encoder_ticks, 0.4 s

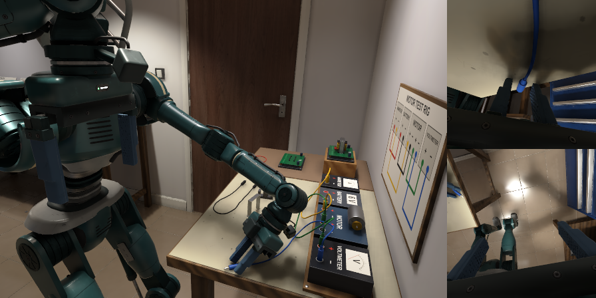R joints 137 64 -108 107 -63 107 -136, 374 -314 357, 0 0 -100, 0 -100 0, 110. L joints 64 -2 -68 36 93 -95 69, 477 -31 16, -51 -36 -78, 58 -82 0, 30. Torso joints 424. Base. Camera 639 -561 500, -34 88 -32, 93 36 1
3603,2776,823,3270,1327,3271,505,110,2781,2024,1277,2453,3105,962,2838,30,424,0,0,2048

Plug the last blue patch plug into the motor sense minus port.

3603,2776,823,3268,1328,3271,504,110,2781,2020,1272,2447,3099,964,2838,0,423,0,0,2048
